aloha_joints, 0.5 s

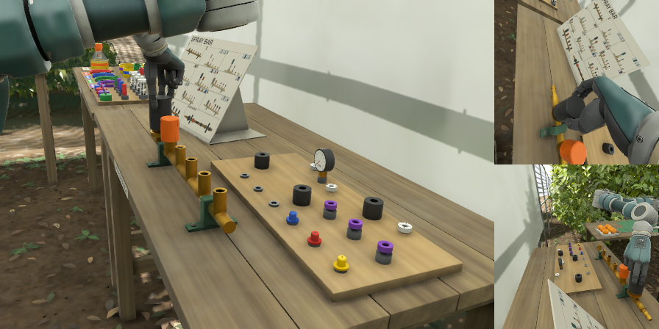R joints 103 13 -96 111 -111 61 -120, 432 180 148, 0 -1 -100, 68 73 -1, 45, tips 15 15 124, 25 75 126, 5 75 125, -10 43 56, -22 42 51. Torso joints 660. Base. Camera 94 -815 369, 48 81 -34, 87 -50 4
[1.800, 0.227, -1.683, 1.943, -1.935, 1.064, -2.094, 0.47, 0.015, 0.015, 0.124, 0.025, 0.075, 0.126, 0.005, 0.075, 0.125, -0.010, 0.043, 0.056, -0.022, 0.042, 0.051, 0.660, 0.000, 0.000, 0.000]

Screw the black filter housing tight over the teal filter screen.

[1.815, -0.088, -1.662, 1.767, -1.908, 1.762, -1.047, 0.31, 0.016, 0.030, 0.122, 0.023, 0.068, 0.125, 0.005, 0.067, 0.123, -0.011, 0.042, 0.057, -0.021, 0.042, 0.051, 0.660, 0.000, 0.000, -0.001]
